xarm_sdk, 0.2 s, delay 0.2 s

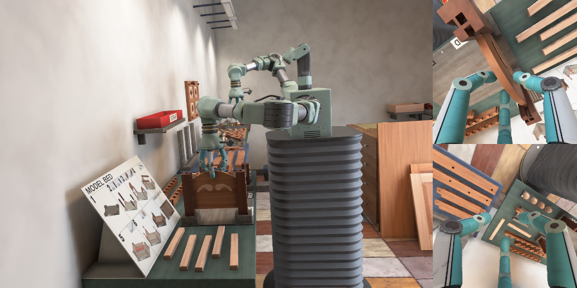R 363 -321 341, 0 0 -100, 0 100 0, 52, tips 0 -34 147, 29 17 147, -29 17 147. L 419 424 191, -1 6 -100, 0 100 6, 31, tips 0 24 146, 20 -12 147, -20 -12 146. Base. Camera 239 1597 506, 13 -98 -17, -99 -12 -8
right.set_servo_cartesian([362.7, -321.2, 340.8, 179.9, -0.2, -180.0])
right.set_gripper_position(311)
right.move_thumb(0.0, -34.1, 146.6)
right.move_index(29.5, 16.8, 146.8)
right.move_middle(-29.5, 16.8, 146.8)
left.set_servo_cartesian([419.0, 423.9, 190.8, 176.4, -0.3, 179.8])
left.set_gripper_position(183)
left.move_thumb(0.0, 24.0, 146.3)
left.move_index(19.8, -11.6, 146.6)
left.move_middle(-19.7, -11.6, 146.4)
base.move(0.0, 0.0, 0.0)

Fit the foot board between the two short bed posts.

right.set_servo_cartesian([362.8, -321.0, 340.8, 179.9, -0.2, -180.0])
right.set_gripper_position(313)
right.move_thumb(0.0, -34.3, 146.7)
right.move_index(29.8, 16.9, 146.9)
right.move_middle(-29.9, 16.9, 146.9)
left.set_servo_cartesian([419.1, 423.2, 210.4, 176.5, -0.4, 179.1])
left.set_gripper_position(199)
left.move_thumb(0.0, 26.2, 146.3)
left.move_index(22.6, -13.0, 146.4)
left.move_middle(-21.8, -12.3, 146.4)
